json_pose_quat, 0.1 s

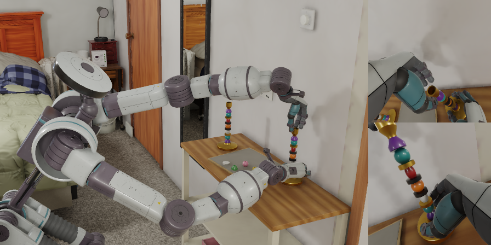R 1047 5 859, 19 80 -56, 98 -15 13, 58, tips 21 19 153, 30 97 155, 6 98 154. L 1043 4 1084, 0 1 -100, -75 -67 0, 40, tips 21 -28 153, 34 -88 155, 9 -88 155. Base. Camera 370 -1829 1787, 10 93 -34, 99 -10 0
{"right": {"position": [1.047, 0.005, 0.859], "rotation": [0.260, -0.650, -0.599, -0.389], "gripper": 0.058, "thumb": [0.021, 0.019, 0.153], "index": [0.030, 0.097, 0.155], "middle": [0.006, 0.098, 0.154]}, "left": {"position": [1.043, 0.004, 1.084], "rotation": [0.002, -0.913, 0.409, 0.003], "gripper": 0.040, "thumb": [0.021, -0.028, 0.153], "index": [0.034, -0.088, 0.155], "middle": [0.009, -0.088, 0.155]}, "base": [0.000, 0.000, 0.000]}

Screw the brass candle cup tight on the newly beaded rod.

{"right": {"position": [1.048, 0.006, 0.850], "rotation": [0.262, -0.652, -0.599, -0.384], "gripper": 0.043, "thumb": [0.019, 0.023, 0.153], "middle": [0.005, 0.097, 0.155]}, "left": {"position": [1.045, 0.004, 1.069]}}
